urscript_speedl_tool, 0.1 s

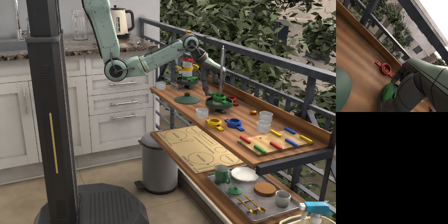R 221 492 1560, 6 98 -16, 93 0 38, 32, tips 19 21 149, 20 90 150, 8 55 76, -13 51 67. Base. Camera 570, 0 36 93, 100 -1 0

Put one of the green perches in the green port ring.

speedl(in_tool([0.000, 0.000, 0.000, 0.00, 0.00, 0.00]), a=5)
rq_move(182)
set_thumb([-0.005, -0.055, 0.005])
set_index([-0.005, 0.066, 0.005])
set_middle([0.000, 0.000, 0.000])
set_ring([0.000, 0.000, 0.000])
set_base([0.000, 0.000, 0.00])
